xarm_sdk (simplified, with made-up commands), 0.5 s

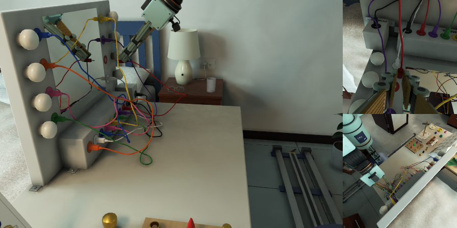R 940 -143 253, 68 0 -74, 0 100 0, 12. Camera 585 869 479, 17 -90 -41, -98 -17 -2
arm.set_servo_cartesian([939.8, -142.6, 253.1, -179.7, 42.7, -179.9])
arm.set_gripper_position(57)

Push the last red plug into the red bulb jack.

arm.set_servo_cartesian([971.6, -152.5, 254.0, -179.8, 43.4, -179.9])
arm.set_gripper_position(1)
